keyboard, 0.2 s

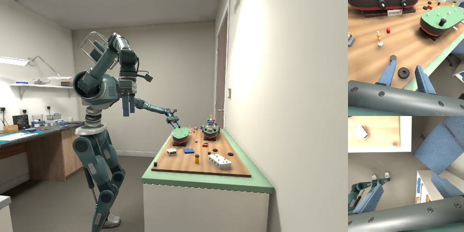R -180 65 635, 0 100 0, 7 0 -100, 110. L 28 283 1393, 44 57 -69, -85 0 -53, 44. Base. Camera 330, 0 13 99, 100 0 0

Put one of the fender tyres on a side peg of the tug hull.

L> f3
